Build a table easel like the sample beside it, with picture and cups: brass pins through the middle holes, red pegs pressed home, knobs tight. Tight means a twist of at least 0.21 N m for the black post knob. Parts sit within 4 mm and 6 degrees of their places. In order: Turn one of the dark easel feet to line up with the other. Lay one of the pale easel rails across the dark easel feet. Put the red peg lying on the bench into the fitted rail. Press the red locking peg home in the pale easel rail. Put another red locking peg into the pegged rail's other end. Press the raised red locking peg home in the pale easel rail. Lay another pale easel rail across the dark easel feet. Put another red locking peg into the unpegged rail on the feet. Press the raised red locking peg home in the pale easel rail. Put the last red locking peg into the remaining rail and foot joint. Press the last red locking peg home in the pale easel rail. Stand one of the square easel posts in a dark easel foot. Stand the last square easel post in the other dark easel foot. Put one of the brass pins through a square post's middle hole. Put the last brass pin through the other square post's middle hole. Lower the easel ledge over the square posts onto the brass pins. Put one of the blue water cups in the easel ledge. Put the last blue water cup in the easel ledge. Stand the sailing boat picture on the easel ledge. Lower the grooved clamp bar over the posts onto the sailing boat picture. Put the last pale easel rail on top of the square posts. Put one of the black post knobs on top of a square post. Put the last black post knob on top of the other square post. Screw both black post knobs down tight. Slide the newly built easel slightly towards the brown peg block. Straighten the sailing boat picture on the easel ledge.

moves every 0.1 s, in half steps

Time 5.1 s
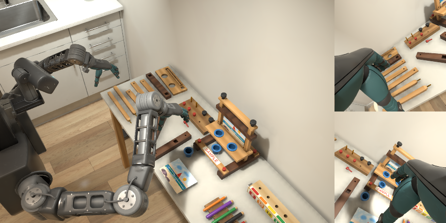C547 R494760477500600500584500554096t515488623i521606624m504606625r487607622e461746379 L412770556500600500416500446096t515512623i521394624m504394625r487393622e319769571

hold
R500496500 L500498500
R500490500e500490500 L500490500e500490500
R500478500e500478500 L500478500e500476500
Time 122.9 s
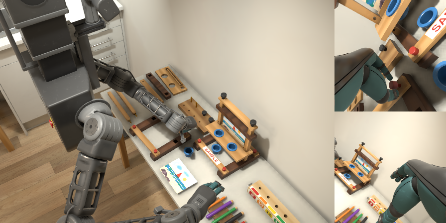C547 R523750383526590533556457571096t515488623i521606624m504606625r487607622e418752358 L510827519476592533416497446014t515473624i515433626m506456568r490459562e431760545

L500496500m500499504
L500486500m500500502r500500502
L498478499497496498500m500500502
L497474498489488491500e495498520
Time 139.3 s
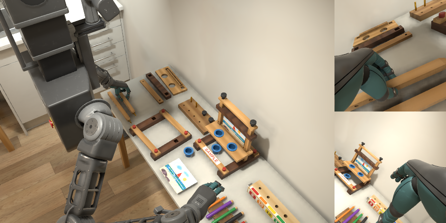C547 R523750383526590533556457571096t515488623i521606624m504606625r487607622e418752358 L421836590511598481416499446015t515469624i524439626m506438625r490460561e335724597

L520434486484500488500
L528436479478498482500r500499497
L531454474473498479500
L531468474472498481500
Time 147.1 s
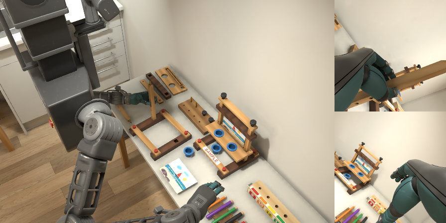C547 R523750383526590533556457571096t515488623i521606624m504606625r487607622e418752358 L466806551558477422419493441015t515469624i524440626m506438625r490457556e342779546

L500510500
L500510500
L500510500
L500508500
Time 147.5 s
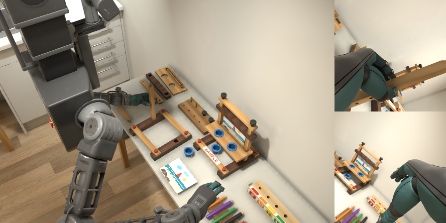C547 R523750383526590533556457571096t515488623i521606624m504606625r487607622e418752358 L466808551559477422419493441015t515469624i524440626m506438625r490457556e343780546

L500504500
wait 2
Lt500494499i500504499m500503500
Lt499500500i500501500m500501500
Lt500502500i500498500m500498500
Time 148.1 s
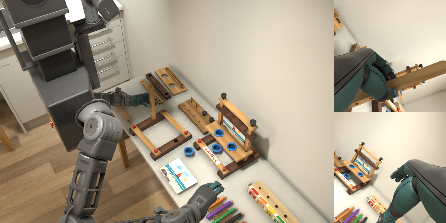C547 R523750383526590533556457571096t515488623i521606624m504606625r487607622e418752358 L466809551559477422419493441017t515471625i524439626m506438626r490457556e344780546

Lt500504500i499495500m500496500
Lt500509499i500487499m500489499r500501502
Lt500507500i500489500m500491500r500502506
Li500494500m500495500r500503507
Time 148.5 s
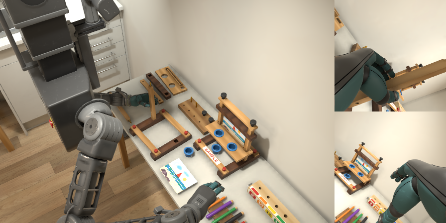C547 R523750383526590533556457571096t515488623i521606624m504606625r487607622e418752358 L466809551559477422419493441035t515478624i524428626m506429625r490458558e344780546

Lr500502506
L496502507r500501504
L485504517502500501500r500500503
L468508530509500505500m501500500
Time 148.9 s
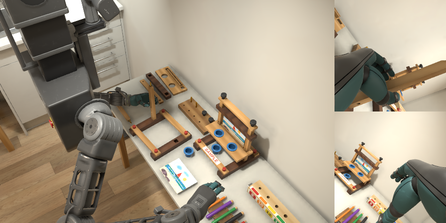C547 R523750383526590533556457571096t515488623i521606624m504606625r487607622e418752358 L465809552559478422419493441037t515479625i523427626m506428625r490460565e343779547

L452512539519502511500e461476523
L444512537525502517500
L448510525530502520500
L454506515532502521500
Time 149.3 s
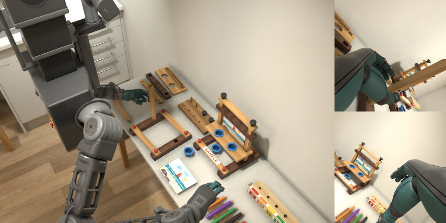C547 R523750383526590533556457571096t515488623i521606624m504606625r487607622e418752358 L454812559559498419419494441037t515479625i523427626m507428625r490460566e333773553

L459506511532502521500
L462506510533502519500
L463506511533504519500
L463506511532504521500
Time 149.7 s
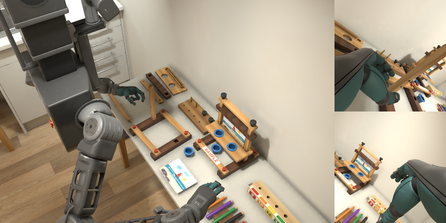C547 R523750383526590533555457571096t515488623i521606624m504606625r487607622e418752358 L446815561556525421419496441037t515479625i523427626m507428625r490460566e324762560

L463506511532502521500
L465506512532502521500
L468508511532502521500
L469508514532502521500
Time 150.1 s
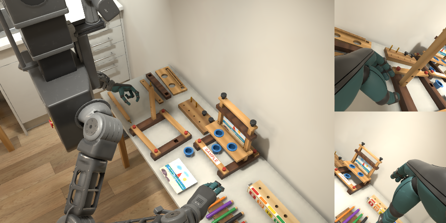C547 R523750383526590533556457571096t515488623i521606624m504606625r487607622e418752358 L438817564549551429419497442037t515479625i523427626m507428625r490460566e318748571

L468508511533502519500
L469508510533504519500
L471510511532504521500
L472510512532502521500e551410579
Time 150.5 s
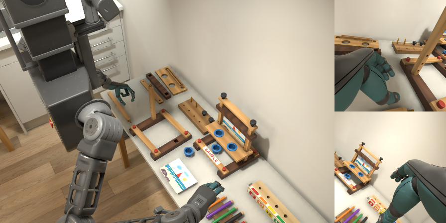C547 R523750383526590533556457571096t515488623i521606624m504606625r487607622e418752358 L431820567538573443418499443037t515479625i523427626m507428625r490460566e322730586

L474510513532502521500e553424564
L472512512532502521500
L472514516534502522500
L473514514534502522500
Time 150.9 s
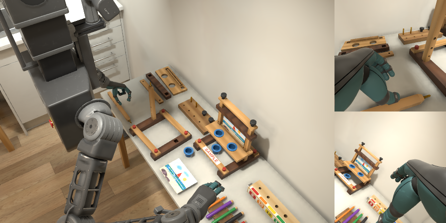C547 R523750383526590533556457571096t515488623i521606624m504606625r487607622e418752358 L425823571525589463417500444037t515479625i523427626m507428625r490460566e330718595

L474514513532502521500
L474514513532504521500
L476514514532504521500
L478520515532502521500
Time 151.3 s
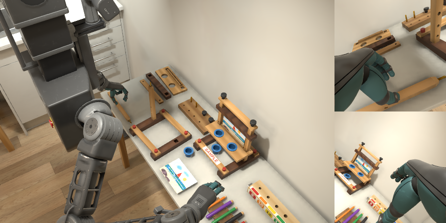C547 R523750383526590533556457571096t515488623i521606624m504606625r487607622e418752358 L418826575510598484416500446037t515479625i523427626m507428625r490460566e330719595

L481530512528502519500
L486534508521502515500
L493528505
L498518503
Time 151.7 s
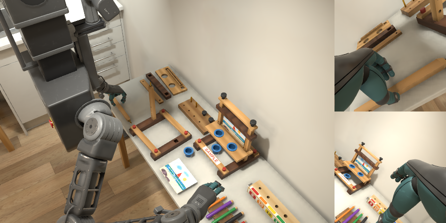C547 R523750383526590533556457571096t515488623i521606624m504606625r487607622e418752358 L415832577500600499415500447037t515479625i523427626m507428625r490460566e328727592

hold
hold
hold
hold
L500504500
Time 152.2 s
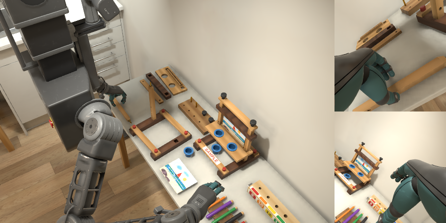C547 R523750383526590533556457571096t515488623i521606624m504606625r487607622e418752358 L415833577500600500415500447037t515479625i523427626m507428625r490460566e328728592

L500512500
L498522499
L497528501502498501500
L497524501
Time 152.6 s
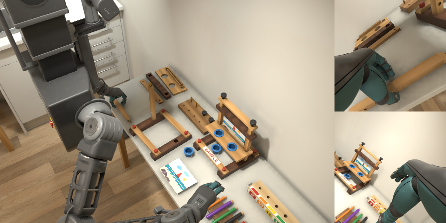C547 R523750383526590533556457571096t515488623i521606624m504606625r487607622e418752358 L415837577500600500416500446037t515479625i523427626m507428625r490460566e328732590

L500516500
L500506500
L500502500
hold
hold
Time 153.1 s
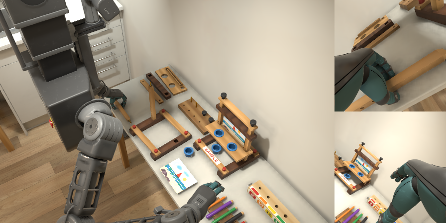C547 R523750383526590533556457571096t515488623i521606624m504606625r487607622e418752358 L415840577500600500416500446037t515479625i523427626m507428625r490460566e327734589

Lt500494500i500506500m500505500
hold
Lt500494500i500506500m500505500
Lt500494500i500506500m500505500
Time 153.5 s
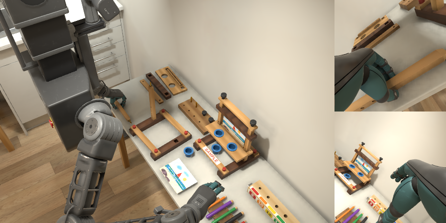C547 R523750383526590533556457571096t515488623i521606624m504606625r487607622e418752358 L415840577500600500416500446024t515473625i523434626m507433625r490460566e327734589

Lt500495500i500506500m500505500
Lt500495500i500507500m500505500
Li500502499m500505500
Li500503499m500501500
Lt500492498i499505499m499502499r500500499
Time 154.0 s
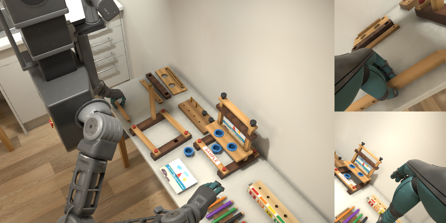C547 R523750383526590533556457571096t515488623i521606624m504606625r487607622e418752358 L415839577500600500416500446017t515470625i524438626m507438626r490460566e327734589

Lt501488496i499507498m499504498r500500497
Lt501485495i499508497m499505497
Lr500500497
L500492500t502487496m500505498r500500497
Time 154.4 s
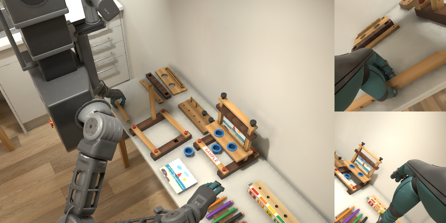C547 R523750383526590533556457571096t515488623i521606624m504606625r487607622e418752358 L415840577500600500416500446015t514469624i524439625m506438625r490460562e327734589

L500478500
L503458488495500497500r500500497
L505442464488498493500
L506444439479496488500r500499497
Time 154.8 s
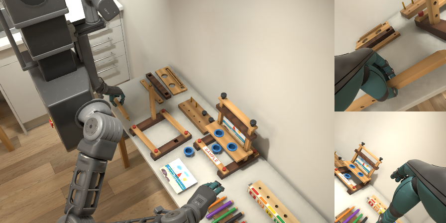C547 R523750383526590533556457571096t515488623i521606624m504606625r487607622e418752358 L415830572503600495416500445015t515469624i524439625m506438625r490460559e328727592

L507462421472494484500
L508478412469494482500
L511482409468494479500r500499499
L516476410468494479500
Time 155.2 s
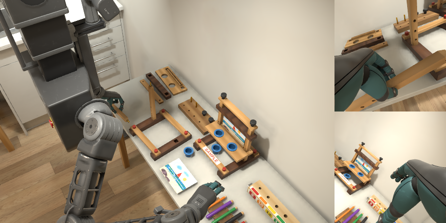C547 R523750383526590533556457571096t515488623i521606624m504606625r487607622e418752358 L418825553517595473419498442015t515469624i524439625m506438625r490458557e326726591

L522470411469498477500
L529460415470502476500r500499499
L538452420474506473500
L545444427477508472500
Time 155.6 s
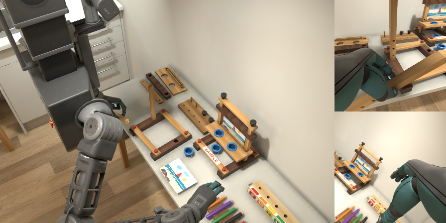C547 R523750383526590533556457571096t515488623i521606624m504606625r487607622e418752358 L425815534533583455418501443015t515469624i524439625m506438625r490457556e323732586

L551438433479510472500
L555434437481512473500e500538479
L557434438482512471500e506544478
L561438443479512472500e511554474
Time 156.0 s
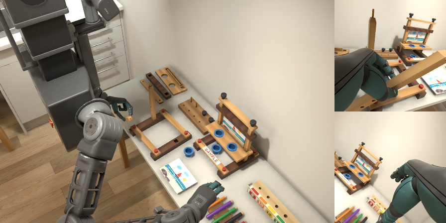C547 R523750383526590533556457571096t515488623i521606624m504606625r487607622e418751358 L437801520544568441414511449015t515469624i524439625m506438625r490457556e322740581

L570444448477510472500e520568470
L583456458473506475500
L593468468468502479500
L600480480465500484500
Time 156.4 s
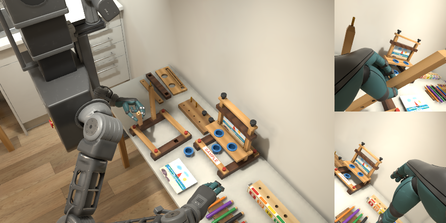C547 R523750383526590533556457571096t515488623i521606624m504606625r487607622e418752358 L456792512551546427415515450015t515469624i524439625m506438625r490457556e329756574

L603494491465498489500
L605502499465496489500
L604504501464494490500
L604506501464494490500
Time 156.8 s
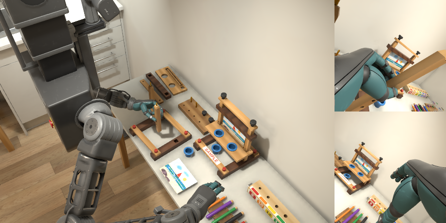C547 R523750383527591533556457571096t515488623i521606624m504606625r487607622e418752358 L478791511556521420417507444015t515469624i524439625m506438625r490457556e345772566

L606506502464494490500
L591516502467494492500
L566534502478496494500
L537542501488498497500
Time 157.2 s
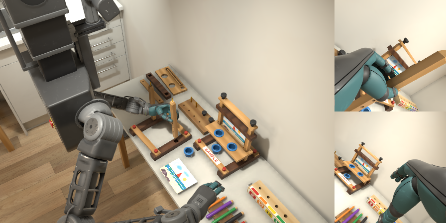C547 R523750383527590533556457571096t515488623i521606624m504606625r487607622e418752358 L495795511559502419419500441015t515469624i524439625m506438625r490457556e360782554

L514534499494498499500
L502518501
L499510502
hold
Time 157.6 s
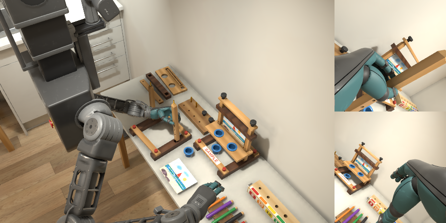C547 R523750383526590533556457571096t515488623i521606624m504606625r487607622e418752358 L496799511559500419419500441015t515469624i524439625m506438625r490457556e362783550

L500500500t503487496
hold
hold
hold
L500502500499500502500
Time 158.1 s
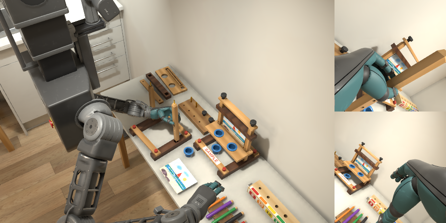C547 R523750383526590533556457571096t515488623i521606624m504606625r487607622e418752358 L496799511559500419419500441015t515469624i524439625m506438625r490457556e362783550

L500506500500498504500
L502510501499498506500
L500512500498498503500
L499512502
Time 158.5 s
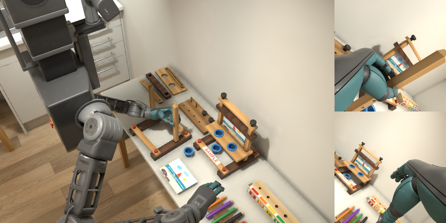C547 R523750383526590533556457571096t515488623i521606624m504606625r487607622e418752358 L496801511560501420420497440015t515469624i524439625m506438625r490457556e362783550

L500512500
L502510501
L502510501
L500512500e498502487
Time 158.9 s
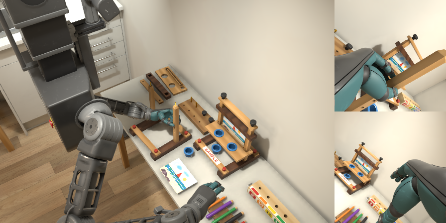C547 R523750383526590533556457571096t515488623i521606624m504606625r487607622e418752358 L496803511560501420420497440015t515469624i524439625m506438625r490457556e362784548

L500512500
L500512500
L500512500
L500512500
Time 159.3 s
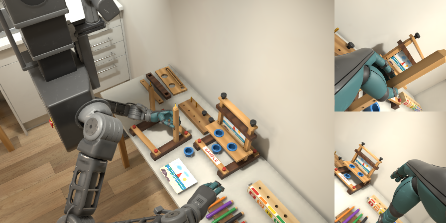C547 R523750383526590533556457571096t515488623i521606624m504606625r487607622e418752358 L496806511560501420420497440015t515469624i524439625m506438625r490457556e362784546

L500512500
L500512500
L500508500
hold
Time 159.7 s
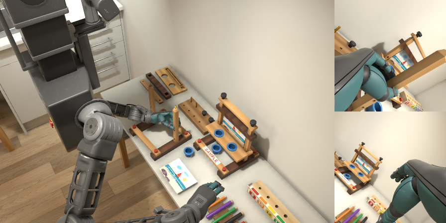C547 R523750383526590533556457571096t515488623i521606624m504606625r487607622e418752358 L496808511560501420420497440015t515469624i524439625m506438625r490457556e363785545

hold
hold
Lt501494499i499504499m500503499
Lt500501500i500499500m500499500
Lt500502500i500498500m500497500
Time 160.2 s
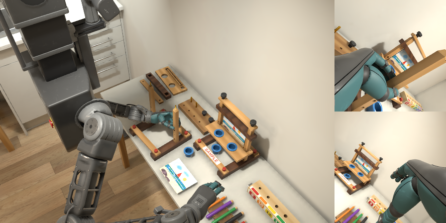C547 R523750383526590533556457571096t515488623i521606624m504606625r487607622e418752358 L496808511560501420420497440018t515471625i524438626m506437625r490457556e363785545

Lt500504500i500496500m500495500
Lt500509500i500489500m500491500r500501503
L500500500t500508500i500491500r500502506
Lt500504500r500503506
